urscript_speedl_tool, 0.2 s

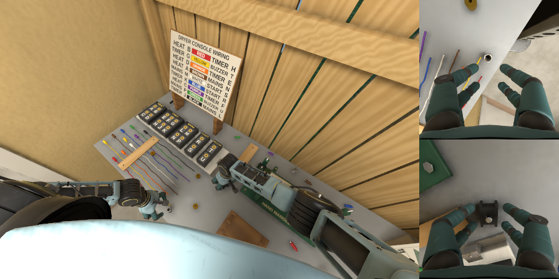R 73 791 255, -1 100 -1, -89 -1 -46, 45, tips 19 -31 131, 19 31 131, -19 31 131, -19 -31 131. L -217 730 129, 17 99 -3, -16 0 -99, 34, tips 19 25 131, 19 -25 131, -19 -25 131, -19 25 131. Base. Camera 1617, 0 84 55, 100 0 0

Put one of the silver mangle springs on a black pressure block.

speedl(in_tool([0.001, 0.000, 0.003, 0.00, 0.00, 0.00]), a=5) # right
rq_move(151) # right
set_thumb([0.000, 0.000, 0.000]) # right
set_index([0.000, 0.000, 0.000]) # right
set_middle([0.000, 0.000, 0.000]) # right
set_ring([0.000, 0.000, 0.000]) # right
speedl(in_tool([0.000, 0.000, 0.000, 0.00, 0.00, 0.00]), a=5) # left
rq_move(178) # left
set_thumb([0.000, 0.000, 0.000]) # left
set_index([0.000, 0.000, 0.000]) # left
set_middle([0.000, 0.000, 0.000]) # left
set_ring([0.000, 0.000, 0.000]) # left
set_base([0.000, 0.000, 0.00])
